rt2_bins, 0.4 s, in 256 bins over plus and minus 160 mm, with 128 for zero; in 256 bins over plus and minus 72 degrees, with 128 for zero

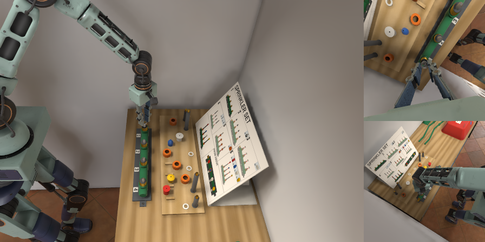R 456 201 116, -1 0 -100, -70 -72 0, 21. Base. Camera 507 -563 912, 10 69 -72, 100 -6 8

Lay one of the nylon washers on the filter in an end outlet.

0 129 129 114 128 128 128 220 128 128 128
